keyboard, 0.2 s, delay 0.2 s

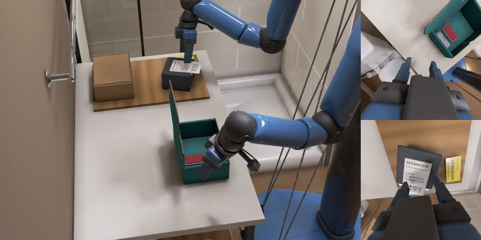R -12 1076 1668, -10 99 -3, -20 0 98, 66. L 50 1025 1008, -31 91 27, 67 1 74, 50. Base. Camera 2057, -2 64 77, 100 3 0

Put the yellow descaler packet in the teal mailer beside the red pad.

R> a5 f2 w45
